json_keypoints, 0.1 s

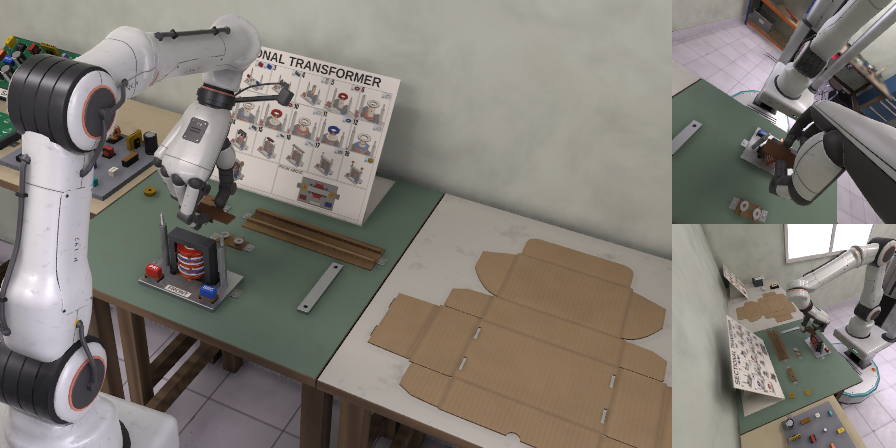R 473 -23 131, 11 -2 -99, -98 15 -12, 15, tips 25 41 155, 25 90 157, 9 64 90, -14 60 80, -31 59 73. Base. Camera -479 -549 899, 77 24 -58, 33 -94 5
{"arm": {"points": [459.4, -21.1, 250.1, 490.1, -26.0, 132.9, 455.9, -20.6, 128.9], "thumb": [24.6, 40.8, 154.8], "index": [24.5, 89.9, 156.9], "middle": [9.2, 63.9, 89.9], "ring": [-14.2, 60.2, 80.0], "little": [-31.4, 59.2, 73.1]}, "base": [0.0, 0.0, 0.000]}

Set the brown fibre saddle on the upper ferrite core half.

{"arm": {"points": [436.4, 0.8, 242.2, 458.6, -1.9, 123.9, 438.8, 0.3, 121.8], "thumb": [25.2, 50.3, 151.1], "index": [25.7, 81.2, 153.5], "middle": [9.2, 63.9, 89.7], "ring": [-14.3, 60.5, 79.5], "little": [-30.9, 59.2, 73.2]}, "base": [0.0, -0.2, 0.000]}
